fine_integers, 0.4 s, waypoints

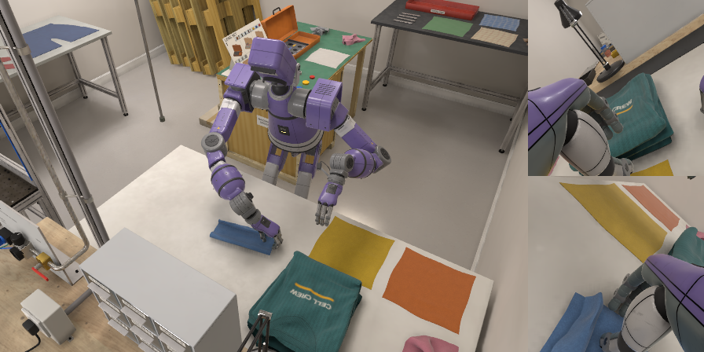R 530 135 815, 0 0 -100, -10 100 0, 29, tips 15 25 124, 21 69 125, 4 69 125, -12 69 121. L 470 317 963, 34 0 -94, -94 1 -34, 34, tips 14 -23 124, 21 -72 126, 4 -71 126, -13 -72 122. Base. Camera 1461 535 2067, -68 -31 -67, -40 92 -2
52988,13501,81521,-1508,31353,-26,2908,1491,2472,12435,2110,6869,12541,383,6891,12511,-1241,6907,12144,46997,31734,96283,-20277,20374,-3515,3361,1442,-2288,12440,2075,-7150,12563,378,-7148,12574,-1269,-7230,12159,0,0,0

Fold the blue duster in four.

52996,13278,81108,-1543,31380,-10,2151,1590,3199,12321,2110,6469,12441,383,6691,12511,-1241,6307,12144,47036,31744,96230,-20283,20380,-3511,3381,1454,-2265,12442,2072,-7156,12561,381,-7154,12571,-1265,-7190,12154,-6,1,0
